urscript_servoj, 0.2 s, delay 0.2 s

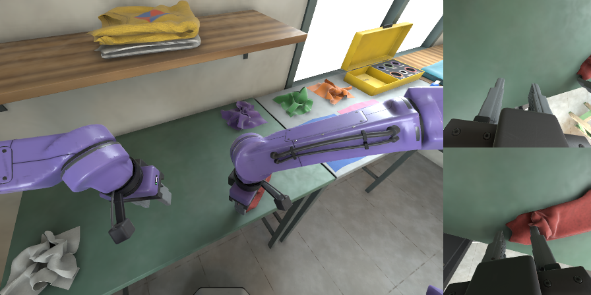R joints 134 24 53 124 -45 -70 42, 372 -65 27, 4 -3 -100, 84 -54 5, 41. L joints 146 62 57 144 86 85 -127, 337 149 112, 20 -14 -97, 4 -99 15, 41. Torso joints 605. Base. Head 0 48. Camera 129 0 519, 67 0 -74, 0 -100 0
servoj([2.3427, 0.4111, 0.9312, 2.1631, -0.7797, -1.2155, 0.7369]) # right
rq_move(145) # right
servoj([2.5545, 1.0746, 0.9997, 2.5103, 1.5035, 1.4762, -2.2120]) # left
rq_move(145) # left
set_torso([0.605])
set_base([0.000, 0.000, 0.0000])
set_head([-0.0004, 0.8366])

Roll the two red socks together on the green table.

servoj([2.3216, 0.3961, 0.9129, 2.1638, -0.8192, -1.1827, 0.7425]) # right
set_base([0.000, 0.000, 0.0004])
